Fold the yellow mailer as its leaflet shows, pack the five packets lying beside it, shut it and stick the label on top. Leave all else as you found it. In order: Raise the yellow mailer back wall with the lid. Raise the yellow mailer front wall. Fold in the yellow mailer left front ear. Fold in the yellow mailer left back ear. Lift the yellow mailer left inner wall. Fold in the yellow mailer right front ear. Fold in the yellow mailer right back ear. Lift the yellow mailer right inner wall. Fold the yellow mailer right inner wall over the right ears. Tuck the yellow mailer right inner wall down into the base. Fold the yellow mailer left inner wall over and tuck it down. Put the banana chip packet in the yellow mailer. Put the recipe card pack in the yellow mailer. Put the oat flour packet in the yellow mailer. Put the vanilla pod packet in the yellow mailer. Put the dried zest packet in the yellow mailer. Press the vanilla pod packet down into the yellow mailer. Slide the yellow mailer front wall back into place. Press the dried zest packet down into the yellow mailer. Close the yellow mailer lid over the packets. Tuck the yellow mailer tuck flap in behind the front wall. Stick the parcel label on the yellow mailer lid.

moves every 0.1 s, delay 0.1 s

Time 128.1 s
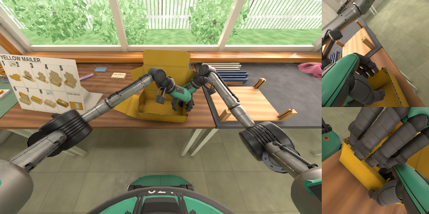C552 R531623351512599502402512487009t516535624i520561625m504557625r487555622l472556610e573581279 L522607330509600502401509508042t515481624i522424625m504426625r487424622l472422609e427575288 E500545

hold
R500501501
Li499506499
Lm499490503
hold
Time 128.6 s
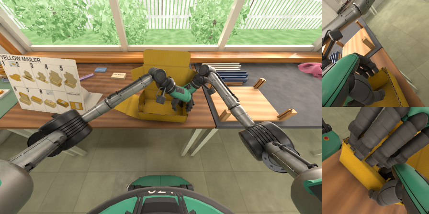C552 R531623352512599502402512487009t516535624i521561625m504557625r487555622l472556610e573581279 L522607330509600502401509508042t515481624i521424626m504425625r487424622l472422609e427575288 E500545

Li500506499
L500508500
L499509500
Ri500500501 L499511500i500506500m500489503
Lm500488503
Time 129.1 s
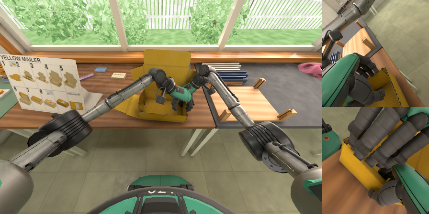C552 R531623352512599502402512487009t516535624i521561625m504557625r487555622l472556610e573581280 L522607330509600502401509508041t515481624i521425625m504426625r487424622l472422609e427575288 E500545

L499512500
Ri500499499
Li500507499
hold
